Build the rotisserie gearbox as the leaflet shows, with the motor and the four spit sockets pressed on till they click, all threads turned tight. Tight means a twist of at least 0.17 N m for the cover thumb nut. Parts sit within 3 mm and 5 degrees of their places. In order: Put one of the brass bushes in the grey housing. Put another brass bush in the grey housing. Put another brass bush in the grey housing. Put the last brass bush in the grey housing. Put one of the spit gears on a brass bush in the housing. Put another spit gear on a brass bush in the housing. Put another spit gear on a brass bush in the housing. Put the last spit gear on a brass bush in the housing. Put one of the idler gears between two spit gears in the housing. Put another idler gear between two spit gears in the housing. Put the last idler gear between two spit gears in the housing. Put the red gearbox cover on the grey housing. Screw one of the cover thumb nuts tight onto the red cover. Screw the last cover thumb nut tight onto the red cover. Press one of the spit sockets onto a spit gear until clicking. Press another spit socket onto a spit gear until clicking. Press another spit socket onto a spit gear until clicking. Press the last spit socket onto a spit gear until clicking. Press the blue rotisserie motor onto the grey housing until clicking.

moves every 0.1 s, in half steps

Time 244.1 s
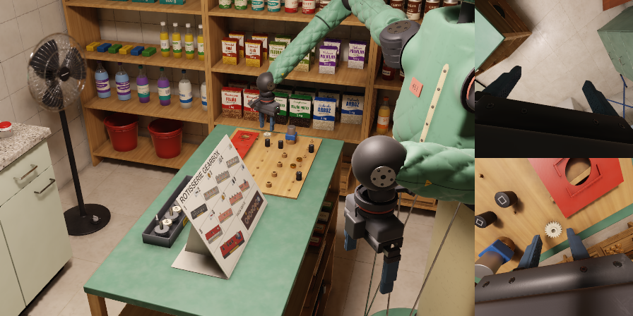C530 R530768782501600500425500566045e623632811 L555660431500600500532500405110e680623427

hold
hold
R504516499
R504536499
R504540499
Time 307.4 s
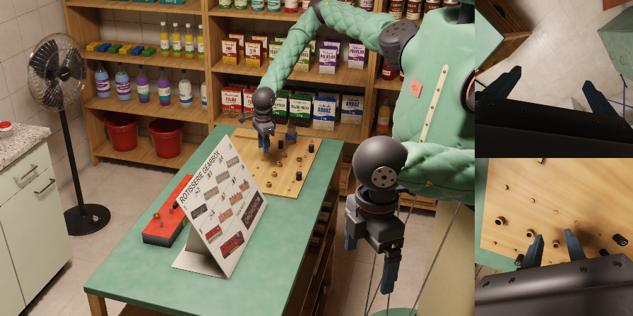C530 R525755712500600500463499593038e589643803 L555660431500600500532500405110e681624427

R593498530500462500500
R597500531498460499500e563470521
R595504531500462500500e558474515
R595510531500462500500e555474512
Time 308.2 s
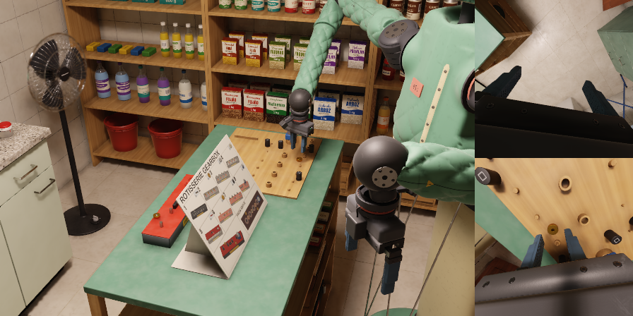C530 R558763723499600501424499565038e610631809 L556660431500600500532500405110e680624427

R515536507498494499500
R503516503500498500500
R504502501
hold
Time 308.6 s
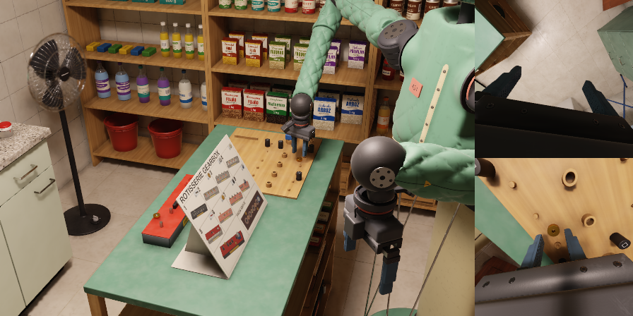C530 R560768724500600500422500563038e608632808 L555661431500600500532500405110e680624427

hold
hold
hold
R500500500
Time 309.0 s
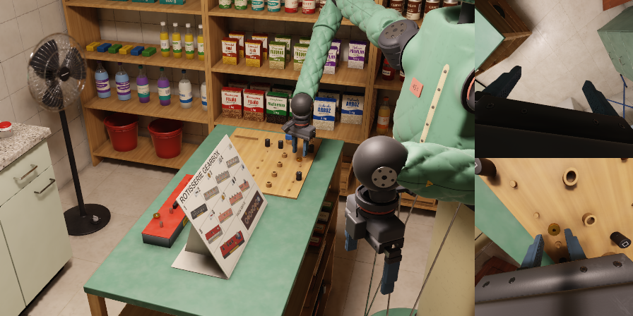C530 R560768724500600500422500563038e608632808 L555661431500600500532500405110e681624427

hold
R500498500
hold
hold
R504518501
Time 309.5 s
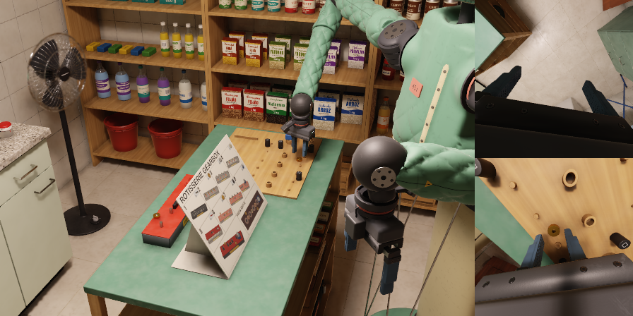C530 R560768724500600500422500563038e608632808 L555661431500600500532500405110e681624427

R504536501
R502540501
R499530502
R500516500
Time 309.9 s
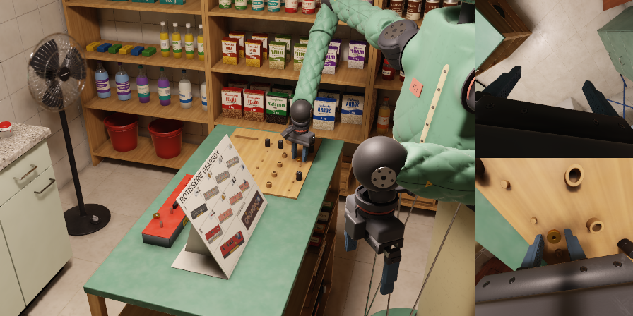C530 R560775724500600500422500563038e603636807 L555661431500600500532500405110e680624427

hold
R504498501
R504498501500500500462
hold
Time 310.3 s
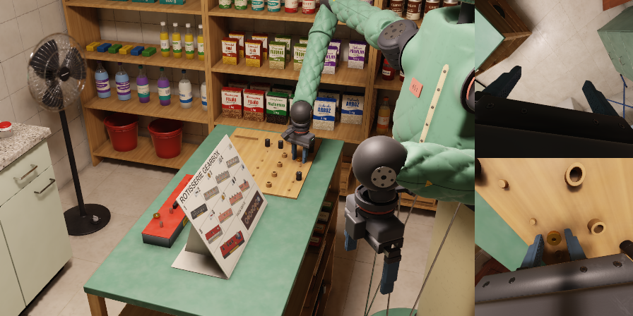C530 R560776724500600500422500563032e602636807 L555660431500600500532500405110e681624427

R502498501
hold
hold
hold
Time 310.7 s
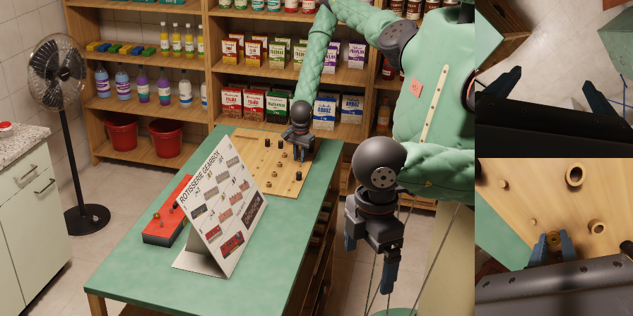C530 R560776724500600500422500563023e602636807 L555661431500600500532500405110e681624427

hold
R502472501
R498444499
R487414496500496500500
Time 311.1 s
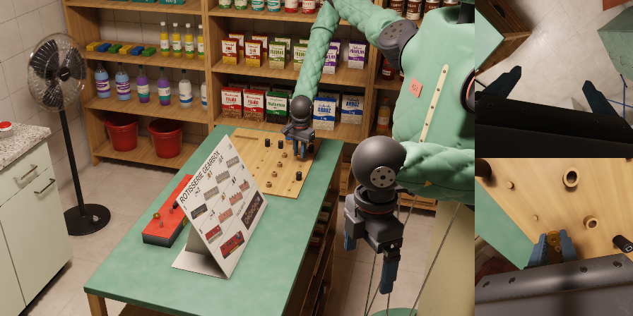C530 R560769724500600500422500563022e606633808 L555660431500600500532500405110e681624427

R472404489500492500500e538482507
R447408482500484500500
R424424475500478500500
R403448469500474500500
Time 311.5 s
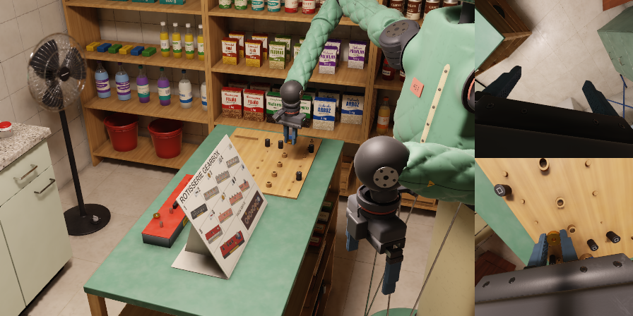C530 R547752719500600500415500552022e610631809 L556660431500600500532500405110e681624427

R391470465500472500500
R389486466500472500500
R390494465500470500500
R393498466499470502500
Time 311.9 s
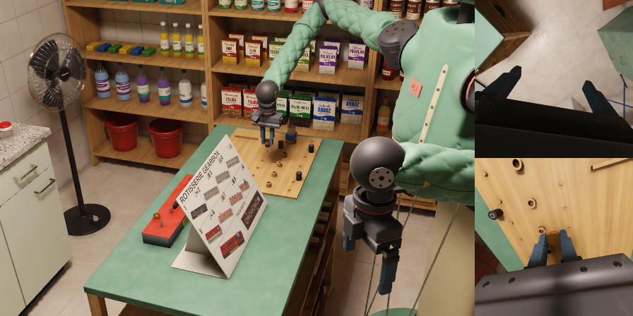C530 R524749712501600500406501534022e595639805 L555661431501600500532500405110e680624427

R392496463499470502500
R390496465499470502500
R390496465500472500500
R390498463502472501500e406538451
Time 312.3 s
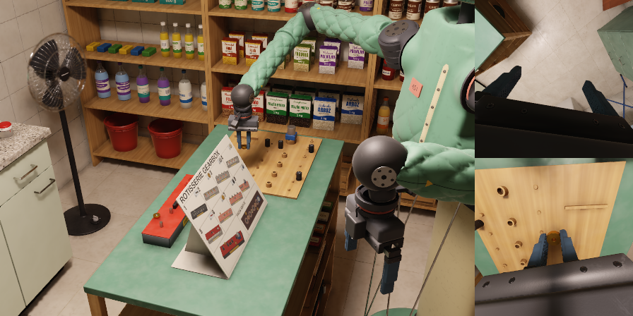C530 R501749704501600500401501513022e578648798 L555660431500600500532500405110e681624427

R391498461501470502500e409534448
R391496454499468502500e407532441
R395498452500468500500e408530437
R400496443499466502500
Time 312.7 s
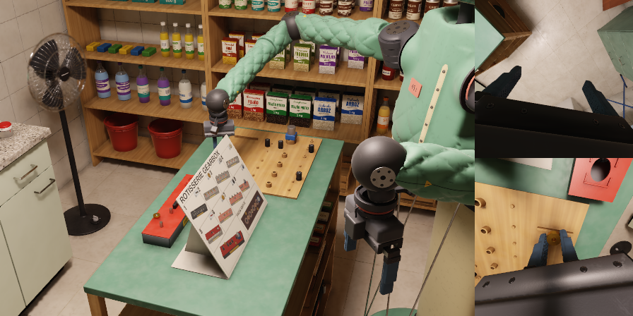C530 R478749695501600500400501491022e560654787 L555661431500600500532500405110e681624427

R406496436499466502500
R417496423499466502500
R429496412501466502500
R452498398501466502500
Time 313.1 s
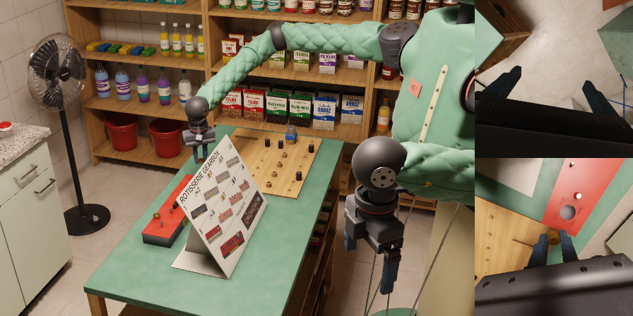C530 R462749678500600500406500466022e544659773 L555661431500600500532500405110e681624427

R470500391500468500500
R483506390500470500500e429522412
R489512397499474502500
R494520429499482502500
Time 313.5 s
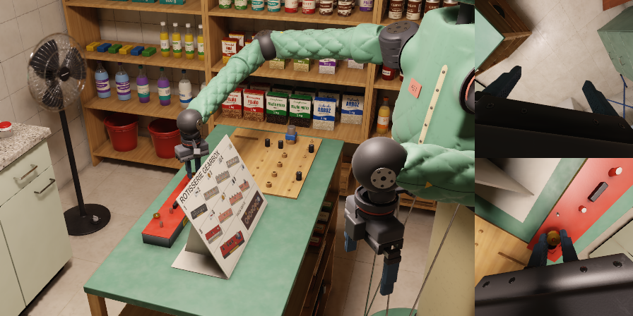C530 R458751656500600501414500448022e531663757 L555661431500600500532500405110e682624427

R499526456498488499500
R498518485
R501506498
R501498504499500502500
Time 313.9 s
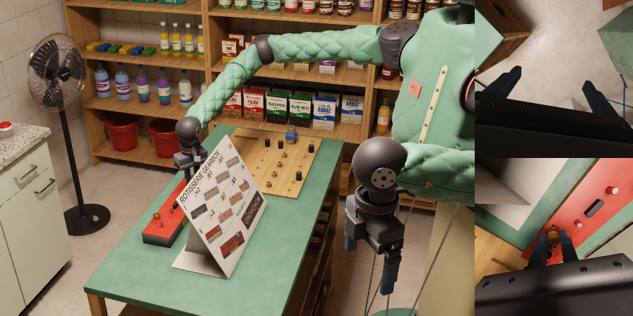C530 R457755652500600500416500445022e528666753 L555661431500600500532500405110e682624427

R503496503
hold
R501500502
R499514502
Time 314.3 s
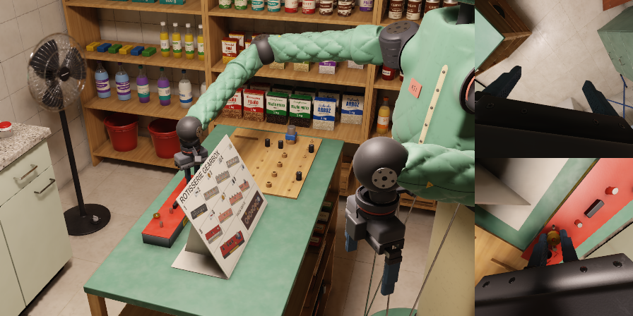C530 R457755652500600500416500445022e528666753 L555661431500600500532500405110e682624427

R501530502
R501536502
R501532502
R501524502
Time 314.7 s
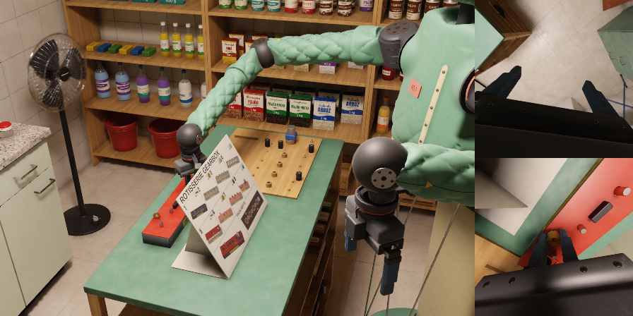C530 R457763652500600500416500445022e528669751 L555661431500600500532500405110e682624427

R501516502
R501514502
R501516502
R501512502
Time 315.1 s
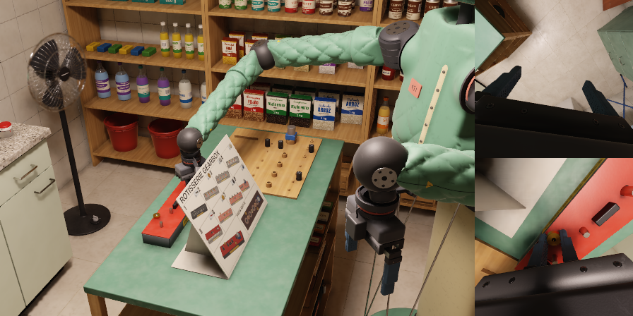C530 R457766652500600500416500445023e528670751 L555661431500600500532500405110e682624427

hold
hold
R502498501500544500500
R502498501500590500500
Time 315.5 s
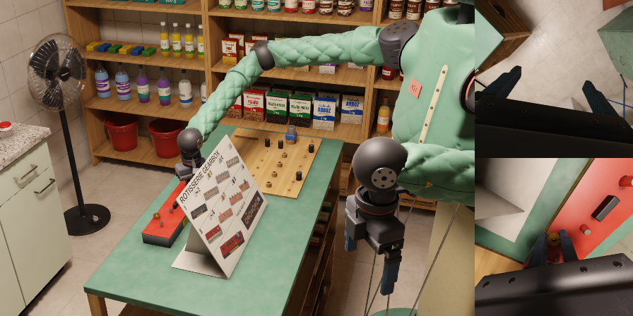C530 R457766652500600500407500463022e528671751 L555661431500600500532500405110e682624427

R502498501500610500500e494512486
R502498501498614499500
R502498501498612501500
R502498501499614502500
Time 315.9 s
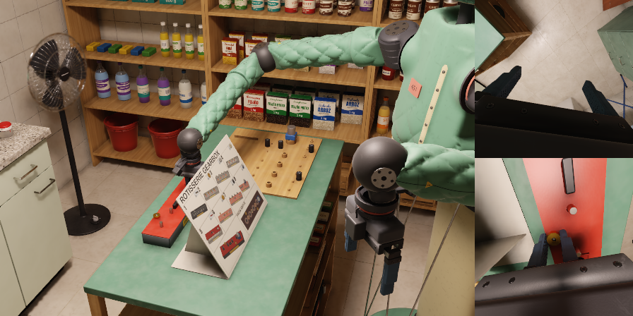C530 R457766652500600500405500531022e529673751 L555661431500600500532500405110e682624427

R502498501500616500500
R502498501499616502500e496516486
R500498500499616502500
R502498501498614501500
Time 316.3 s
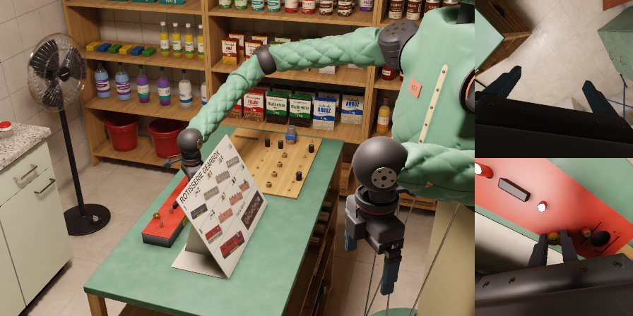C530 R457766652500600500458500591022e530675751 L555661431500600500532500405110e682624427

R502498501498614501500
R502498501499616502500
R500498500500614500500e496516486
R500498500498612499500
